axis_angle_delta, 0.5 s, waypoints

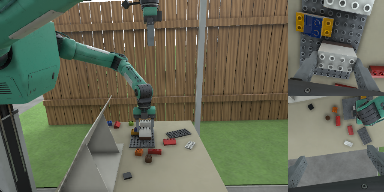R 577 6 504, 0 0 -100, 0 100 0, 110. L 543 140 62, 0 0 -100, 100 -3 0, 63. Base. Camera 548 -773 521, -1 96 -29, 100 -1 -4

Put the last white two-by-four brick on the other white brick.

right position: 0.2 0.1 -0.1
left position: 0.1 0.0 -0.1; rotation: -0.96 -0.27 -0.11 0.3; gripper: 7.3
base: 0.1 -0.1 0.0
